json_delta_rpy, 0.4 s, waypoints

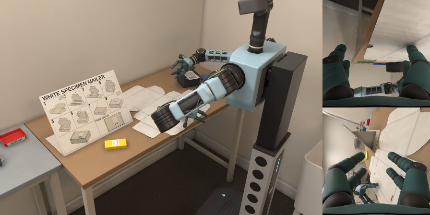R 591 -149 143, 28 92 -28, 23 -35 -91, 43, tips 19 -29 131, 19 30 131, -19 30 131, -19 -30 131. L 329 29 27, 19 -70 -69, 97 26 1, 112, tips 18 66 131, 19 -66 131, -19 -66 131, -19 66 131. Base. Camera -428 1284 991, 52 -67 -53, -78 -62 1

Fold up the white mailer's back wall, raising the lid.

{"right": {"position": {"x": 0.1, "y": -0.2, "z": -0.1}, "rotation": {"roll": -0.1, "pitch": -0.1, "yaw": -0.1}, "grip": 0.39, "thumb": {"thumb_x": 0.0, "thumb_y": -0.2, "thumb_z": 0.0}, "index": {"index_x": 0.0, "index_y": 0.1, "index_z": -0.1}, "middle": {"middle_x": 0.0, "middle_y": 0.1, "middle_z": -0.1}, "ring": {"ring_x": 0.0, "ring_y": -0.2, "ring_z": -0.1}}, "left": {"position": {"x": -15.1, "y": 1.1, "z": -1.5}, "rotation": {"roll": 0.0, "pitch": 0.4, "yaw": 0.0}, "thumb": {"thumb_x": 0.9, "thumb_y": -2.8, "thumb_z": 1.0}, "index": {"index_x": 0.0, "index_y": -0.4, "index_z": -0.2}, "middle": {"middle_x": 0.0, "middle_y": -0.1, "middle_z": 0.0}}, "base": {"forward": 0.1, "left": 0.2, "turn_left": 0.0}}
